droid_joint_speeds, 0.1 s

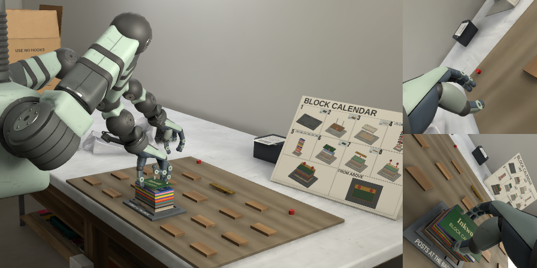R joints 132 -10 50 115 53 11 28, 456 5 84, 2 -5 -100, 100 0 2, 56, tips 12 5 104, 20 74 105, 5 74 105, -8 34 53. L joints 108 21 32 56 21 -10 -36, 717 270 68, 6 0 -100, -100 1 -6, 29, tips 12 -19 104, 20 -60 105, 5 -60 105, -8 -34 56. Torso joints 657. Base. Camera -303 -1130 566, 61 75 -25, 78 -62 4

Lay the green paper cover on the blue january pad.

[-0.11, 0.04, 0.06, -0.03, 0.11, 0.06, -0.03, 0.29, 0.000, -0.010, 0.000, 0.000, 0.010, 0.000, 0.000, 0.010, 0.000, 0.000, 0.000, 0.000, -0.01, 0.00, 0.00, -0.01, 0.00, 0.00, 0.00, 0.64, 0.000, 0.000, 0.000, 0.000, 0.000, 0.000, 0.000, 0.000, 0.000, 0.000, 0.000, 0.000, 0.003, 0.000, 0.000, 0.00]
